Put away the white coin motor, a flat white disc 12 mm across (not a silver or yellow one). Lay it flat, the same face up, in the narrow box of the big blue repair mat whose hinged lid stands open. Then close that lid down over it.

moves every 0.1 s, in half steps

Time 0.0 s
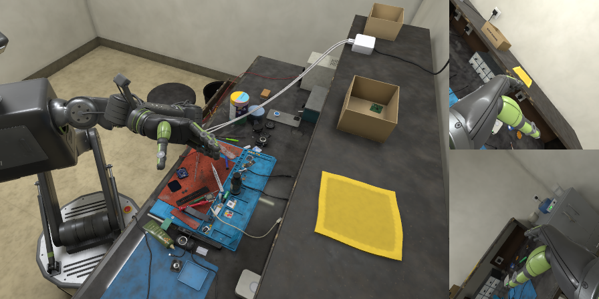C548 R366634268597500525525501403096t515488623i521606624m504606625r487607622l472604602e276691317 L489605343540507409408499460096t515512623i521394624m504394625r487393622l472396602e477653423

R497498500 L497498500
R499496501 L497494500
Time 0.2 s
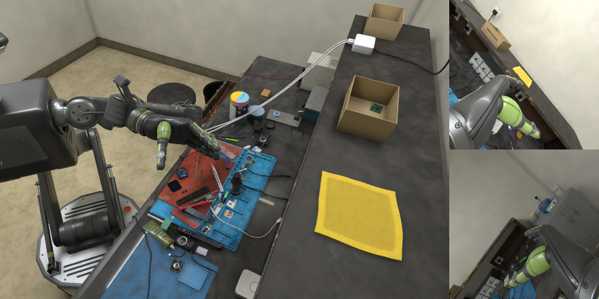C548 R366634268597500525525501403096t515488623i521606624m504606625r487607622l472604602e276690317 L489605342540507409408499460096t515512623i521394624m504394625r487393622l472396602e477653423

R499488501e500490500 L499486501e500490500
R499476501e500478500 L499476501e499480501
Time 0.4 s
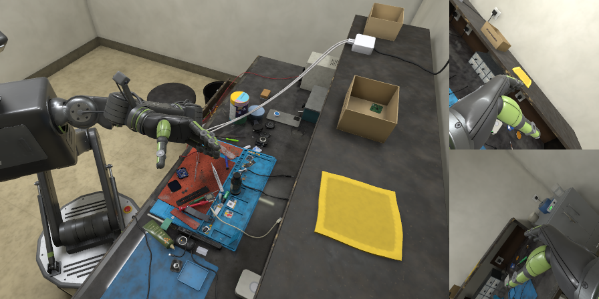C548 R366633268597500525525501403096t515488623i521606624m504606625r487607622l472604602e276690317 L489604343540507409408498460096t515512623i521394624m504394625r487393622l472396602e478652423

R497466500e499466501 L497466500e499468501
R497458500e500460500 L497458500e500460500
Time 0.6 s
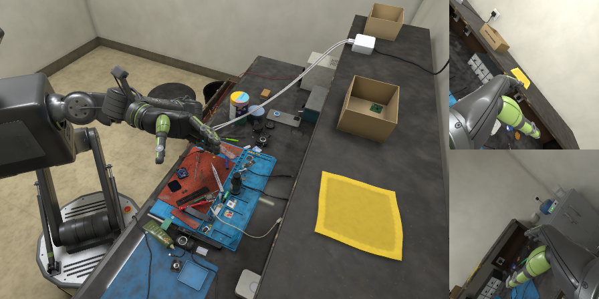C548 R366630268597500525525501403096t515488623i521606624m504606625r487607622l472604602e276686317 L489601342540507409408498460096t515512623i521394624m504394625r487393622l472396602e477648423

R497450500e500456497 L497448500e501452499
R499450501e501456496 L497448500e501450499
